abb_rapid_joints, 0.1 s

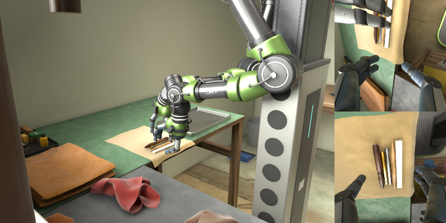R joints -60 6 82 -38 -70 -113, 369 142 61, 2 0 -100, -100 1 -2, 109, tips 0 -64 146, 12 62 147, -12 62 147. L joints 8 -42 121 0 -79 -8, 272 235 72, 64 0 -77, -77 1 -64, 49, tips 0 34 146, 12 -32 147, -12 -33 146. Torso joints 715. Base. Camera -468 974 534, 66 -69 -30, -72 -69 -1
T_ROB_R: MoveAbsJ [-59.7,6.4,82.3,-37.7,-69.6,-112.6], vmax, fine, tool0;
T_ROB_R: g_MoveTo 109.0;
T_ROB_R: Set_thumb [0.0,-64.2,146.1];
T_ROB_R: Set_index [11.5,62.0,147.1];
T_ROB_R: Set_middle [-11.5,61.8,146.8];
T_ROB_L: MoveAbsJ [7.5,-42.3,120.8,-0.1,-78.7,-7.9], vmax, fine, tool0;
T_ROB_L: g_MoveTo 49.3;
T_ROB_L: Set_thumb [0.0,33.8,145.6];
T_ROB_L: Set_index [11.5,-32.4,146.7];
T_ROB_L: Set_middle [-11.5,-32.6,146.5];
Set_torso [714.6];
Set_base [0.0,0.0,0.0];

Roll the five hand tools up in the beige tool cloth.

T_ROB_R: MoveAbsJ [-62.5,2.1,86.8,-43.4,-69.9,-108.7], vmax, fine, tool0;
T_ROB_R: g_MoveTo 90.9;
T_ROB_R: Set_thumb [0.0,-54.2,146.1];
T_ROB_R: Set_index [11.5,51.0,147.1];
T_ROB_R: Set_middle [-11.5,50.8,146.8];
T_ROB_L: MoveAbsJ [7.6,-42.2,120.4,0.1,-77.9,-8.0], vmax, fine, tool0;
T_ROB_L: g_MoveTo 49.4;
T_ROB_L: Set_thumb [0.0,33.4,145.7];
T_ROB_L: Set_index [11.5,-32.8,146.7];
T_ROB_L: Set_middle [-11.5,-33.0,146.5];
Set_base [0.1,0.0,0.0];
